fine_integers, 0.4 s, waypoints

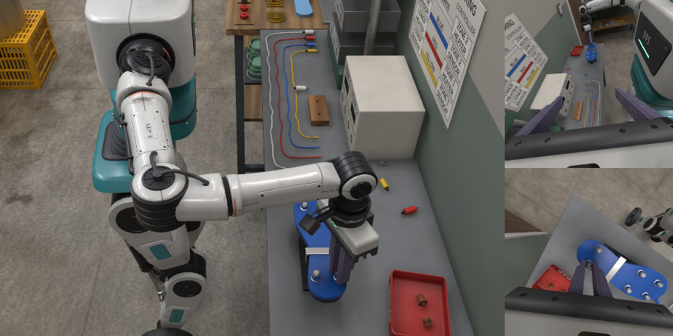R 402 -527 98, 2 1 -100, -33 94 0, 16. L 319 175 361, 18 -73 -66, -98 -14 -11, 128. Base. Camera 184 -1132 956, 6 73 -69, 100 -8 0
40205,-52658,9774,-5285,30713,25,1596,31870,17499,36146,18459,-16904,9475,12800,0,0,0

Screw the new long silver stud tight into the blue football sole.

39881,-52802,9785,-5389,30751,2,2505,31823,17400,36155,18460,-16912,9484,12800,-43,6,-4
